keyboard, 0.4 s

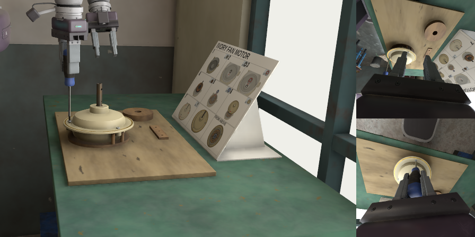R -263 215 1183, 1 100 1, -65 0 76, 27. L -209 209 1442, 20 89 -40, 95 -9 29, 42. Base. Camera 1238, 2 27 96, 100 -6 0

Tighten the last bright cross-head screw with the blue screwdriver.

R> a2 s1 e49 x27
